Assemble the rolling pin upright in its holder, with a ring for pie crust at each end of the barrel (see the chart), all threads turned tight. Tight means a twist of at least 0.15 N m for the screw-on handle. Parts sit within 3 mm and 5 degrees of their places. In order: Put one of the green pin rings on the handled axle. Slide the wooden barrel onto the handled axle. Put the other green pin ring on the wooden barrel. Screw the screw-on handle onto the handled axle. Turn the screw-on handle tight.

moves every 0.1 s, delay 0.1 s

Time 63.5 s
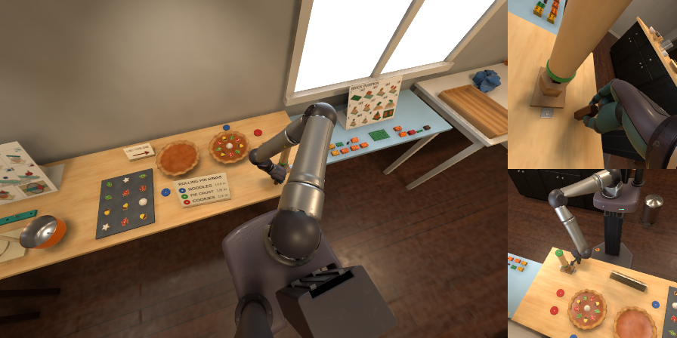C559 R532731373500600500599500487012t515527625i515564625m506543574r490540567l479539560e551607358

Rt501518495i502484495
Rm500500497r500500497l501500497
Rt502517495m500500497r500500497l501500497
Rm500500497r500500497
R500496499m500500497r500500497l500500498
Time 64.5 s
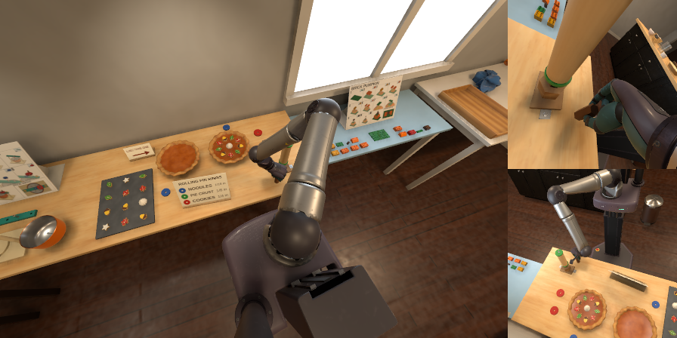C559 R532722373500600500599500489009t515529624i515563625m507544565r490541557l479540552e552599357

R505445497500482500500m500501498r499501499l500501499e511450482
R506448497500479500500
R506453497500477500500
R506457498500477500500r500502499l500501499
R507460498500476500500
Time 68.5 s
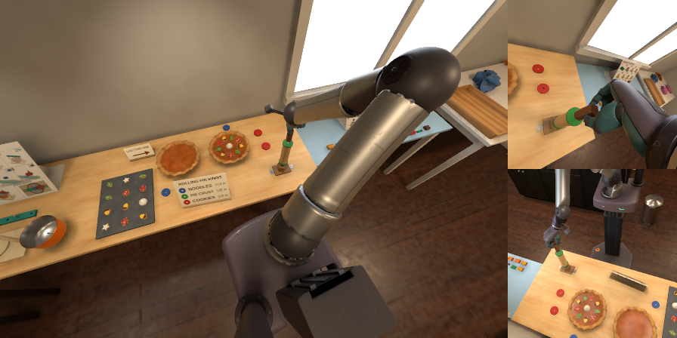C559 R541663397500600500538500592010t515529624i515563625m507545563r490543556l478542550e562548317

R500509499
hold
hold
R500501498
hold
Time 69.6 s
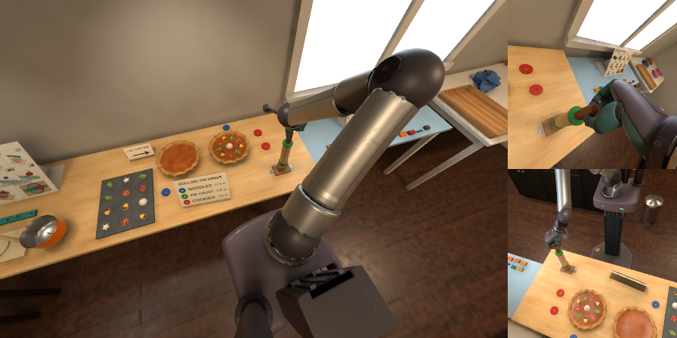C559 R541666397500600500567500575010t515529624i515563625m507545563r490543556l478542550e559551326

R500501497500569500500
R500501496499570500500
R499501496499570500500
R499501496499570500500
R499501496499570500500
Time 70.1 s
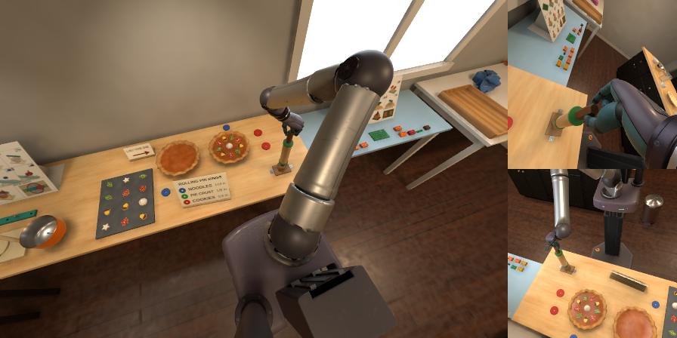C559 R542666397499600501599501487010t515529624i515563625m507545563r490543556l478542550e551561340

R498501497499570500500
R498501497499569500500
R498501498499569500500
R499501498499570501500
R499501498499570501500e525524503
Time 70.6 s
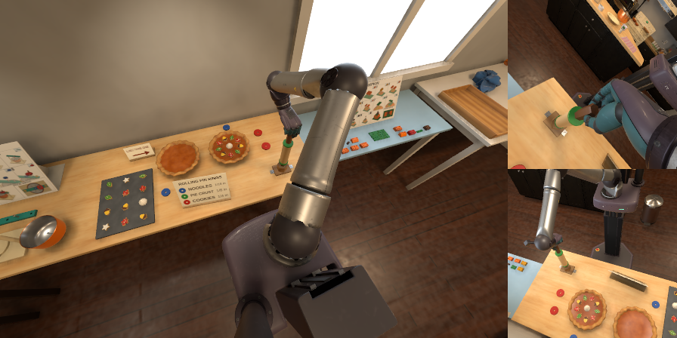C559 R541666396501600501544501410010t515529624i515563625m507545563r490543556l478542550e552573347

R499501498499570501500e542527494
R499501499500570501500e558531485
R499501499500570501500e569534474
R500501499500570501500e572535464
R499501499500570501500e572536454
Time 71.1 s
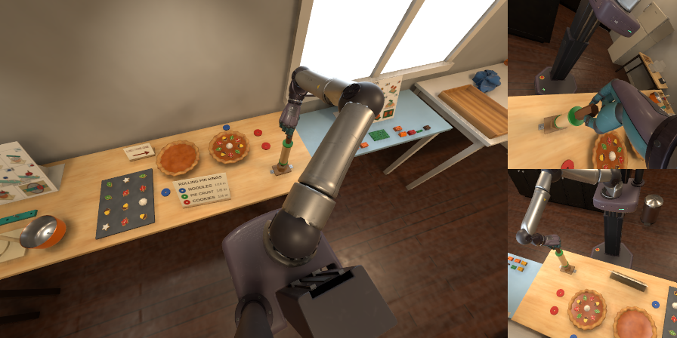C559 R540666396501600501449501414010t515529624i515563625m507545563r490543556l478542550e574584341

R499501499500571501500e569537446
R499501500500571501500e561531441
R499500501501571501500
R499500500501570501500e535496442
R499500500501570501500
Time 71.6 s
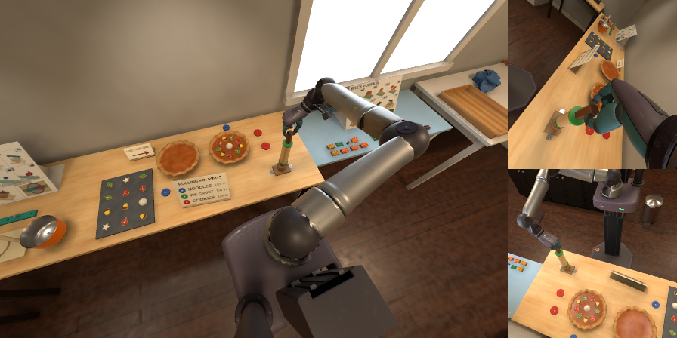C559 R540666397501600500400501496010t514529624i515563625m507545563r490543556l478542550e596592319

R499500499501569501500
R499500499501561501500
R499501499501551501500
R499501499501533501500
hold
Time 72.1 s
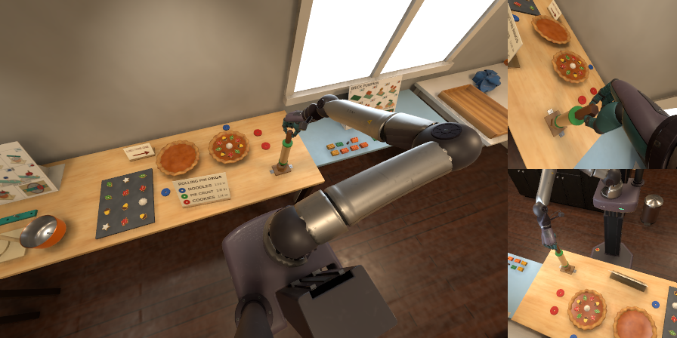C559 R540666397501600499432501573010t514529624i515563625m507545563r490543556l478542550e592570309

hold
R500500499501502500500
hold
hold
hold
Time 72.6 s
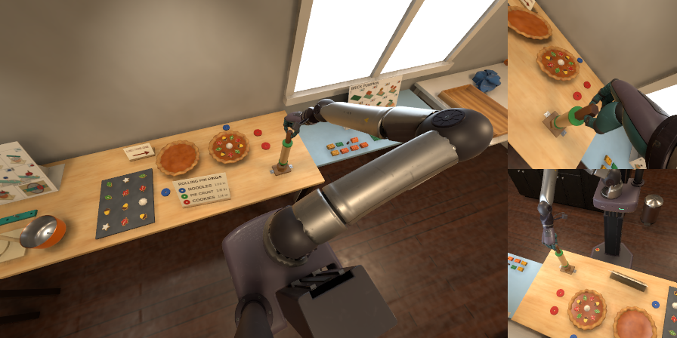C559 R540666397500600500439500579010t514529624i515563625m507545563r490543556l478542550e590568309

R500501499500499500500t501508498i501492498
R500501499500498500500t500499500i500499500
R500501499500498500500t500498500i500502500
R499501499500496500500t500496500i500504500
R499500499500486500500t500493500i500509500m500500502r500499502l500499501
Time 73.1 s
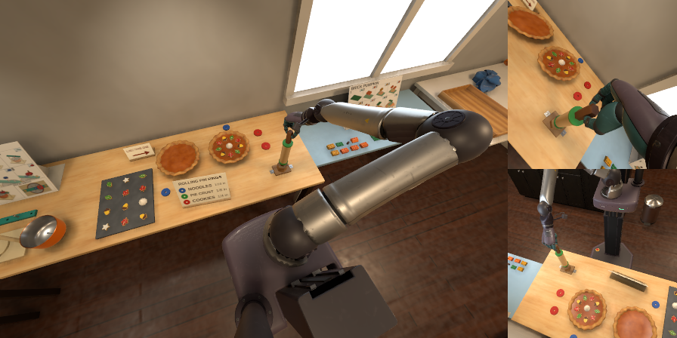C559 R540666397500600500437500578014t514526624i515565625m507545563r490543556l478542550e591569309

R499499499500472500500i500508500m500497504r500497503l501498505
R500499499500456500500t501497500i500505500m500500506r500498506l500499504
R500499498500443500500m500500506r500499504l501498504
R500499498500435501500m500500506l500499504
R499499498500432501500m500500505r500500502l501499504
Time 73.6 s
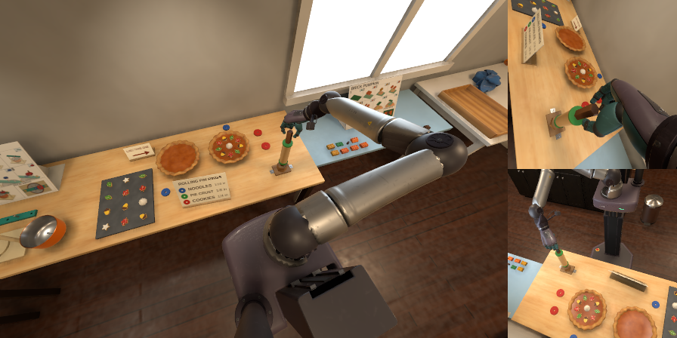C559 R540666397501600500404501528022t515521624i515573625m507544571r490540562l478539556e599591314

R499499498500431501500r500500502
R499499498500431500500r500500502
R499499498500431500500r500500502l500500501
R499499498499430500500r500500502
R500499498499430499500r500500502
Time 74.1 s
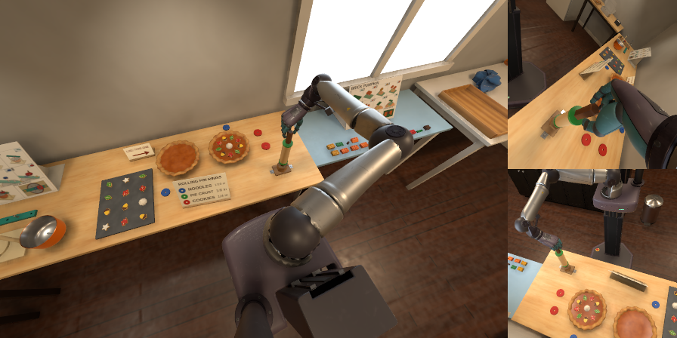C559 R540667396499600501424500435022t515521624i515573625m507544574r490540565l478539559e587602334

R500499498499431499500e454488540
R499498498500431499500m500500501e452468532
R499497498500431499500e448449524
R500497499500431499500e450445516
R501497499500431499500e455447507
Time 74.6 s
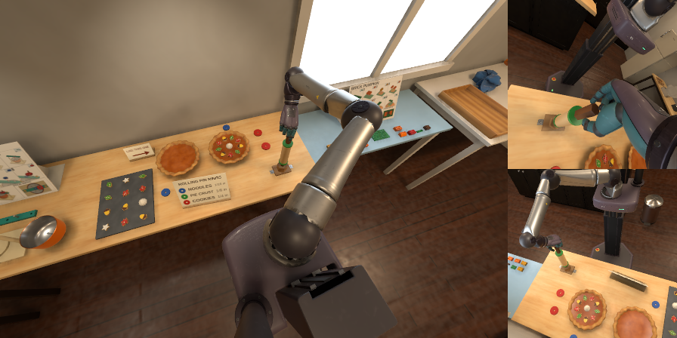C559 R540667396499600501512501401022t515521624i515573625m507544574r490540566l478539559e568589346

R502498499500431499500
R502498499500431499500
R501499499500431499500
R500499499500431499500
R500499499500431500500
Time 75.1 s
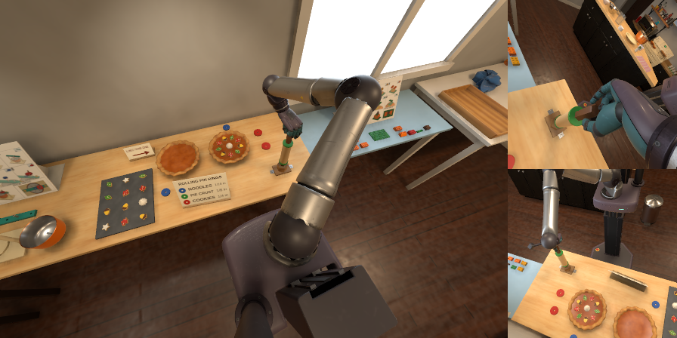C559 R541666396500600501585501447022t515521624i515573625m507544574r490540566l478539559e561576345

R500499499500431500500
R499499499500431500500
R499499499500431499500e525477463
R499499499500431500500
R499499499500433500500
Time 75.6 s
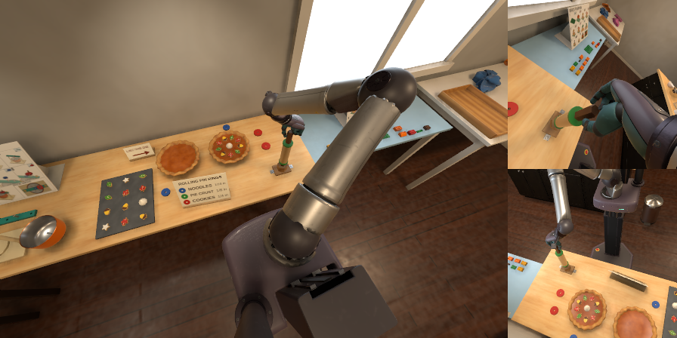C559 R541666397500600500586500551022t515521624i515573625m507544574r490540566l478539559e570563330

R499499498501440500500
R499498498501450500500t500505500i500495500e526495465
R499499499501466500500t500511500i500489500
R500499500501481501500i500489500
Rt500503500i500496499m500500499
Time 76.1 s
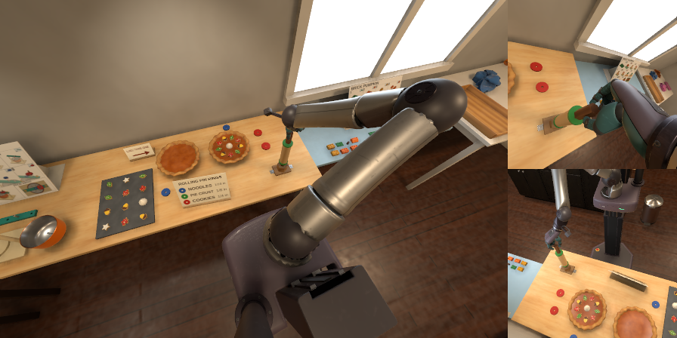C559 R541667397501600500538500592012t515528624i515566626m507544574r490540566l478539559e578560318

R500499499500500501500t501508498i502492497m500500497r500500498l501500498
R500499499500513500500t501515496i502486495r500500497
R500499499500528500500t501516495i502485495m500500497l501500497
R500499499500545500500t501516495i502485495m500500497r500500497e478505531
R500499499500558500500t502516495m500500497r500500497l501500497
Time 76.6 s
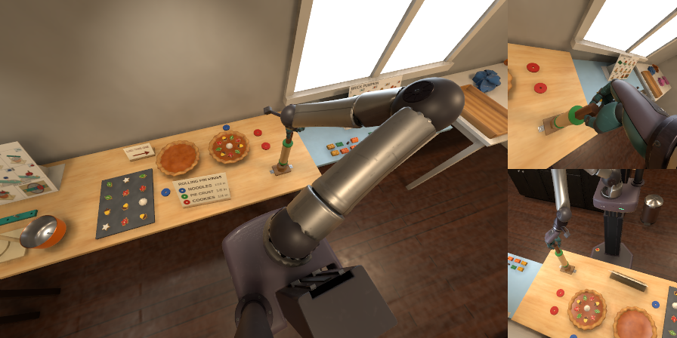C559 R541667397499600500557500582009t514530624i515564625m507544570r490540563l479539557e576561322

R500499498500565499500m500500497
R500499497500569499500m500500497r500500497l500500498e469519544
R499499497499570499500m500500497l500500498
R500499496499570499500
R499499497499570499500t503515495m500500497r500501498l500501498
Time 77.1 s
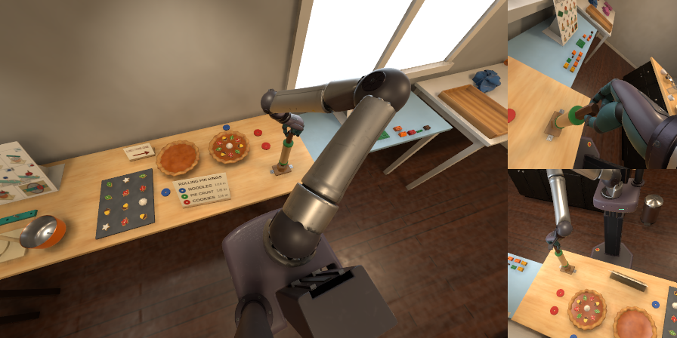C559 R541667397499600501600501500009t514530624i515564625m507544566r490540559l479539553e564568338

R499499497499570499500e486531528
R498499497499570500500
R499499497499570500500m500501498r499501499l500501499
R499499498499570500500
R499499498500570500500
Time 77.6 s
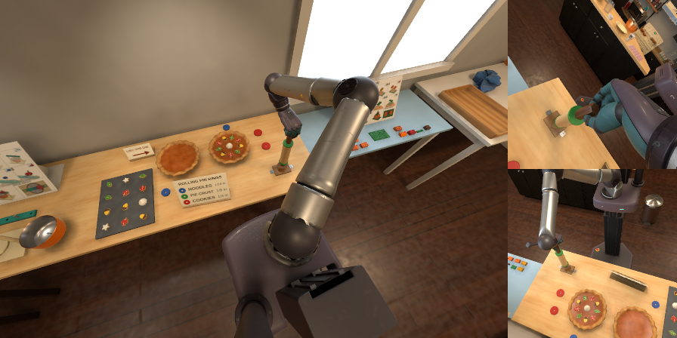C559 R541667396500600500554500416009t515530624i515564625m507545563r490542557l478541551e561579346

R499499499500569500500r500501499l500501499
R499499499500569500500
R499499499500569501500
R499499499500570501500e542512477
R499499499500570500500e556521466
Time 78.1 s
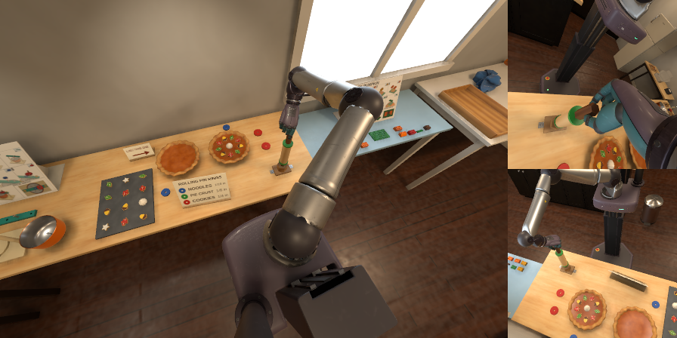C559 R540667396500600500459501409009t515530624i515564625m507545562r490542556l478542551e570584343

R500499499500570500500e565531456
R500499499500570501500e566536447
R500499500501570501500e557525443
R499498500501570501500
R499499500501570500500e533490443
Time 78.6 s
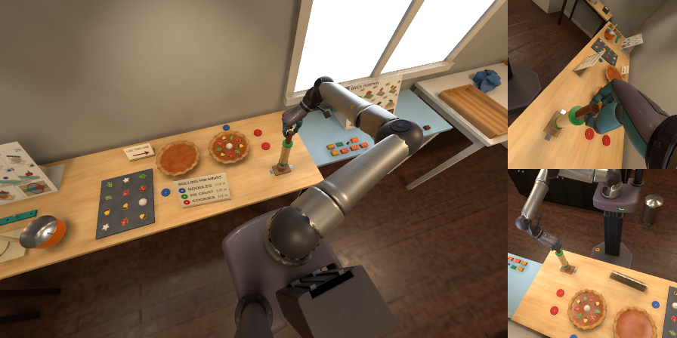C559 R540667396501600499403500476009t515530624i515564625m507545562r490542556l478542551e590594328

R499499500502570500500
R499499499502569500500e505453456
R499499499502561500500
R499499498502550501500
R499498499501532501500
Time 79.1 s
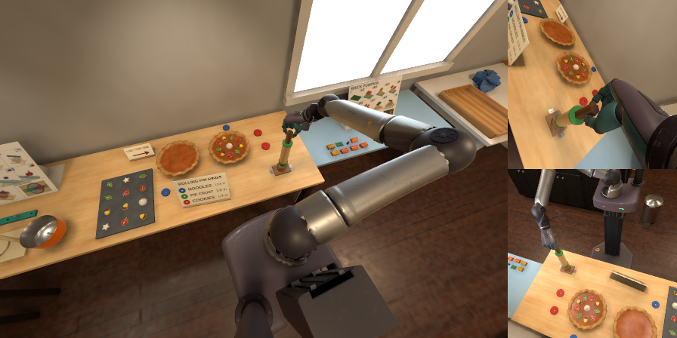C559 R540667397500600499429501570010t515530624i515563625m507545562r490542556l478542551e595576309

hold
R499499499501506500500
hold
Rt503516495i502486496r500501500
hold
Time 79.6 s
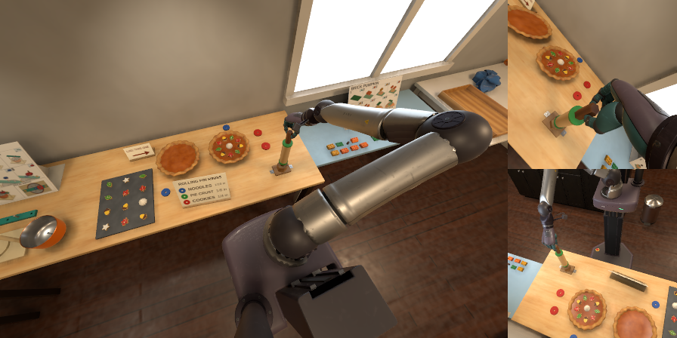C559 R540667397500600500439500580010t515530624i515564625m507545562r490543556l478542551e591569308

hold
hold
R499499499
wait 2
R499499499500499500500t501508498i501493498
R499499499500498500500t500501500i500499500
R499499499500498500500t500498500i500502500
R499499499500496500500t500496500i500504500
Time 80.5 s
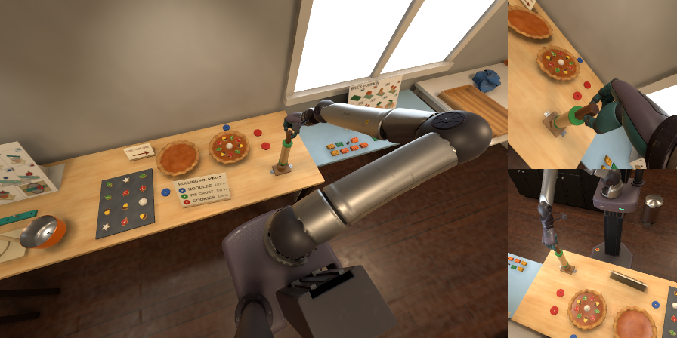C559 R540667397500600500438500579011t515528624i515564625m507545562r490543556l478542550e592570308

R499499499500486500500t500493500i500507500m500499503r500499502l500499501
R499499499500472500500t500493500i500507500m500499506r500500504l501498505
R499499499500456500500t500496500r500499505l500499504
R499499498500443500500m499500506r500499503l501498504
R499499498500435500500m499500506r500497504l500499504
